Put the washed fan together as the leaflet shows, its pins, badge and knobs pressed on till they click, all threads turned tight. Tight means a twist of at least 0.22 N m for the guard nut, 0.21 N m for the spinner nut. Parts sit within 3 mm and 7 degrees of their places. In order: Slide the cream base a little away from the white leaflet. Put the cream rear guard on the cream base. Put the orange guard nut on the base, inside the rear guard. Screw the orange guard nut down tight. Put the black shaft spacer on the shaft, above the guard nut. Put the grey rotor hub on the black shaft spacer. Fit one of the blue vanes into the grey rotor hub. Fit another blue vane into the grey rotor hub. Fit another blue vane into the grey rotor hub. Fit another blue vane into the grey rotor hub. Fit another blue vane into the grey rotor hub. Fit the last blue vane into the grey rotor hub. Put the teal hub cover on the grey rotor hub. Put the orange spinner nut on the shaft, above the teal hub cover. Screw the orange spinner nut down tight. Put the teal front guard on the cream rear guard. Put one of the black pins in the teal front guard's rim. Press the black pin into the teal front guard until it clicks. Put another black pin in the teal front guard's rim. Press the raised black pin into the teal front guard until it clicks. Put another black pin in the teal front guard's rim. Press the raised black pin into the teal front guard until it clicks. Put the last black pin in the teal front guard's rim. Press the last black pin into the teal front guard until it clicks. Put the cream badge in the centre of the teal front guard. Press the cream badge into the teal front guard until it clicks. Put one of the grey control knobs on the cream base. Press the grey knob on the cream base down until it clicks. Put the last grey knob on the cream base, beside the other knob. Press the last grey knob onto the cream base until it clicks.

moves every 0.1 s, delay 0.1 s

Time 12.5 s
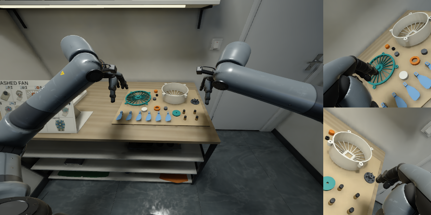C540 R551571361500600500515500599096t517487622i529606624m506607625r482607621e612541274 L449568360501600500484500401096t517513622i529394623m506393625r482393621e387569285 E509540

hold
R503500494
R508500486
R516499474
R523499462
R528500455
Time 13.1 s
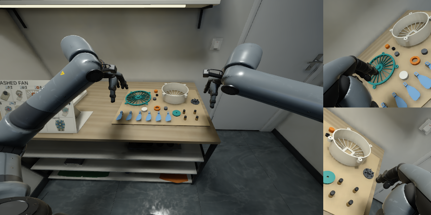C540 R557571351500600500515500599096t517487622i529606623m506607625r482607621e619540263 L449568360501600499484500401096t517513622i529394623m506393625r482393621e387569285 E509540

R529500451
R524500458
R517500471
R512500480
R510500483
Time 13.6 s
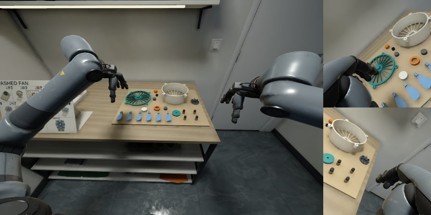C540 R569571332500600500515500599096t517487622i529606623m506607625r482607621e625533238 L449568360501600500484500401096t517513622i529394623m506393625r482393621e387569286 E509540

R511500483
R511499483e499495474
R509500486e499499479
R507501489e498500486
R498501493499498498500e505517501
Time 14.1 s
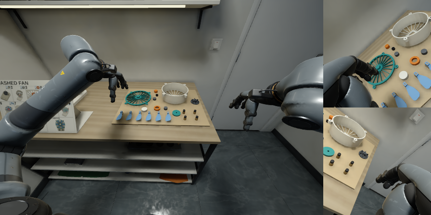C540 R574571324499600500515500599096t517487622i529606623m506607625r482607621e624530225 L449568360501600500484500401096t517513622i529394623m506393625r482393621e387569286 E509540

R496502493499497498500e513552517
R509499491500501501500e513570512
R522498488501505502500e504532486
R515499488500503501500e495477470
R501500490499499499500e492460474
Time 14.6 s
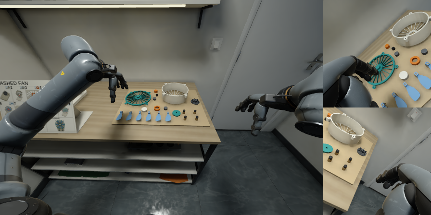C540 R578571319499600500517500599096t517487622i529606623m506607625r482607621e627545222 L449568360500600499484500401096t517513622i529394623m506393625r482393621e387569285 E509540

R497500492e493474483
R502500493e495487485
R506501493e495489484
R505501493500499500500e495489486
R503499494e495489489
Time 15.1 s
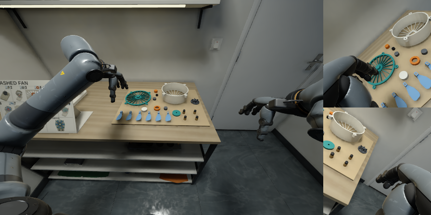C540 R579571315500600500515500599096t517487622i529606623m506607625r482607621e624535214 L449568360500600500484500401096t517513622i529394623m506393625r482393621e387569285 E509540

R502498496500500500500e496490491
R502500497e496492493
Re497494495
hold
hold
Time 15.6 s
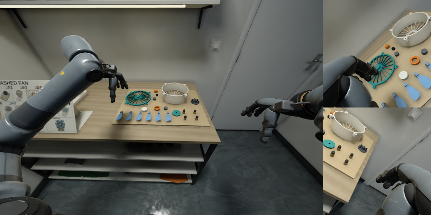C540 R580571314500600500515500599096t517487622i529606623m506607625r482607621e623531210 L449568360501600500484500401096t517513622i529394623m506393625r482393621e387569286 E509540

hold
hold
R501498500 L500498500
R501492499e500492500 L500492500e500492500
R500485499e500483500 L500484500e500484499
R500482500e500479500 L500481499e500480499
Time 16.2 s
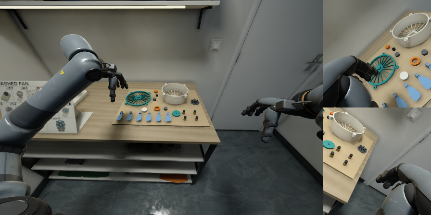C540 R581571313500600500515500599096t517487622i529606623m506607625r482607621e623532210 L449568360501600500484500401096t517513622i529394623m506393625r482393621e387569285 E509540

R500484500e500483500 L500485499e499484499
R500491500 L500492500
hold
hold
hold
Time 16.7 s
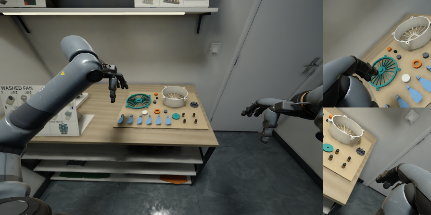C540 R581571313500600500515500599096t517487622i529606623m506607625r482607621e623532210 L449568360501600500484500401096t517513622i529394623m506393625r482393621e387569285 E509540

hold
B500500499
B500500496
B500500490
B501500482
B501500476
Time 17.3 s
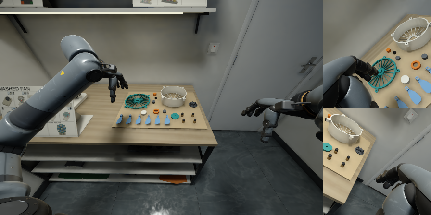C540 R581571314500600500515500599096t517487622i529606623m506607625r482607621e623532210 L449568360501600500484500401096t517513622i529394623m506393625r482393621e388569286 E509540

L501500500 B501500470
R501500499 L501500500 B501500465
B502500459
L501500500 B502500454
B502500449
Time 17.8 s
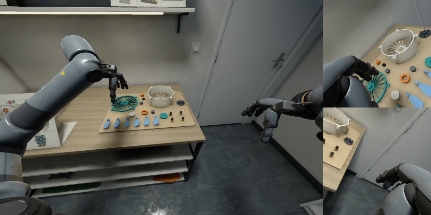C540 R581571313500600500515500599096t517487622i529606623m506607625r482607621e623532210 L449568360501600500484500401096t517513622i529394623m506393625r482393621e388569286 E509540

B502500444
B503500440
B503500436
R501500500 B503500431
L501500500 B503500428
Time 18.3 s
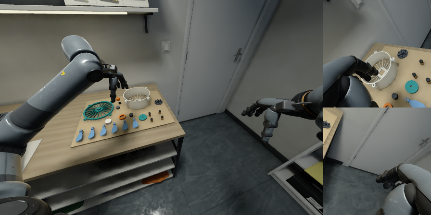C540 R581571313500600500515500599096t517487622i529606623m506607625r482607621e623532210 L449568360501600500484500401096t517513622i529394623m506393625r482393621e388569286 E509540

B503500424
L501499500 B503500421
R500500499 B503500418
B503500415
B504500415
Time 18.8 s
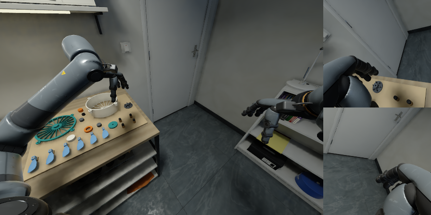C540 R581571313500600500515500599096t517487622i529606623m506607625r482607621e623532210 L449568360501600499484500401096t517513622i529394623m506393625r482393621e388569286 E509540

B504500415
B504500414
B503500411
B503500411
B504500412
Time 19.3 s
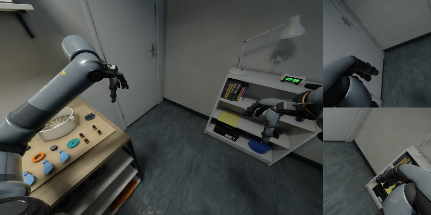C540 R581571313500600500515500599096t517487622i529606623m506607625r482607621e623532210 L449568360501600499484500401096t517513622i529394623m506393625r482393621e388569286 E509540

B504500414
B504500415
B503500418
B503500420
B503500422
